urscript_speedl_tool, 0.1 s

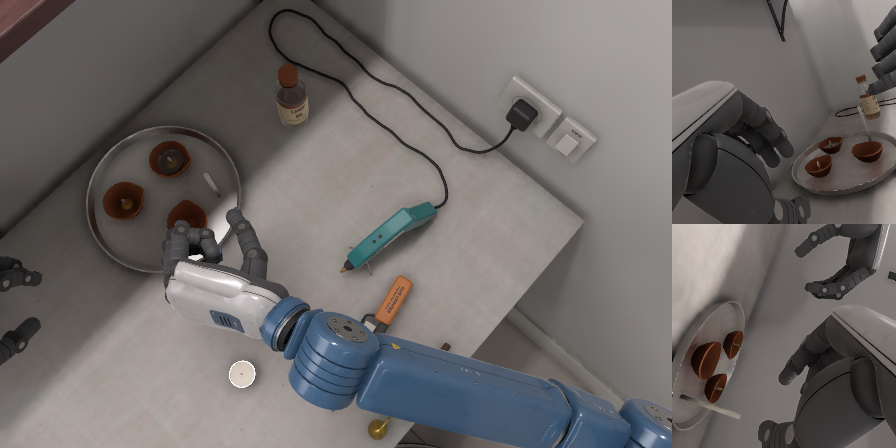R -174 797 217, -21 40 89, -97 -1 -22, 30, tips 21 31 177, 22 102 178, 9 62 105, -14 57 93, -30 56 84. L -422 822 116, 38 78 50, -11 57 -81, 50, tips 22 -30 177, 30 -102 178, 5 -102 178, -18 -103 173, -39 -106 155. Camera 953, 0 96 27, 100 0 0

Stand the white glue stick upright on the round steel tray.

halt
